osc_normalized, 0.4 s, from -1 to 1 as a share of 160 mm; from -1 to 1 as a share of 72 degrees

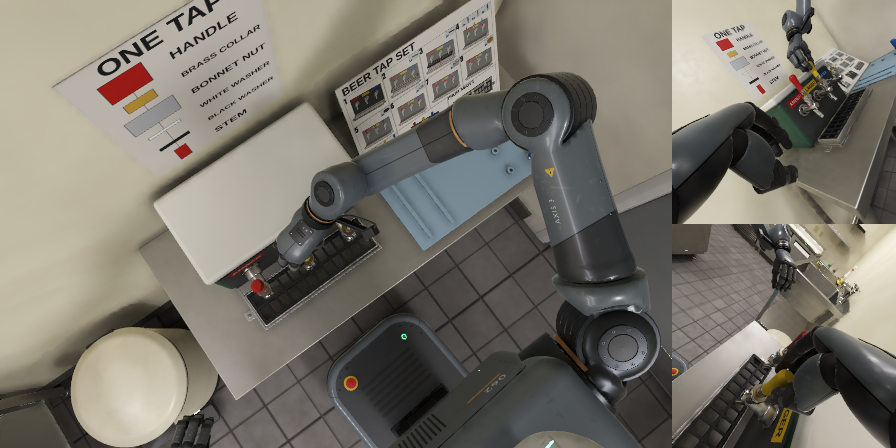R 467 -4 1058, 0 0 -100, -4 100 0, 16, tips 16 30 124, 25 64 124, 6 61 124, -13 40 61. L 330 371 977, 37 -39 -84, -60 59 -54, 22, tips 17 -27 123, 25 -66 124, 6 -66 125, -14 -66 121. Base. Camera 316 44 2107, 15 -12 -98, -64 -76 0

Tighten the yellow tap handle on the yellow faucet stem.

[-0.002, 0.003, 0.001, 0.009, 0.001, -0.666, 0.97, 0.005, 0.006, -0.001, 0.000, 0.000, 0.000, 0.000, 0.000, 0.000, 0.000, 0.007, -0.018, 0.000, 0.000, 0.000, 0.000, 0.000, 0.000, 0.54, 0.000, 0.000, 0.000, 0.000, 0.000, 0.000, 0.000, 0.000, 0.000, 0.000, 0.000, 0.000, 0.000, 0.000, 0.000]
